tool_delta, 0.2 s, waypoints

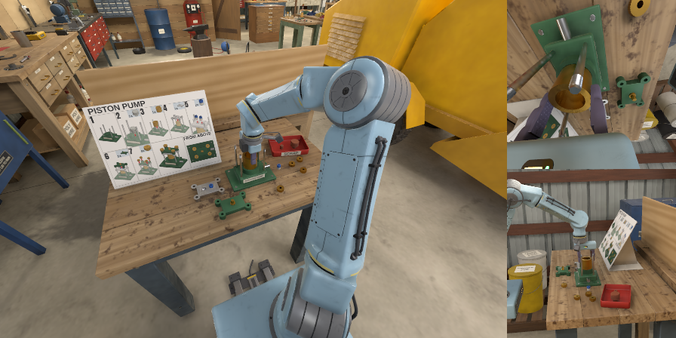R -3 466 537, 0 100 1, 38 0 -92, 56. Base. Camera 573, 0 69 73, 100 0 0

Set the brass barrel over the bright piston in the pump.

R500500507500500500486 B500500500
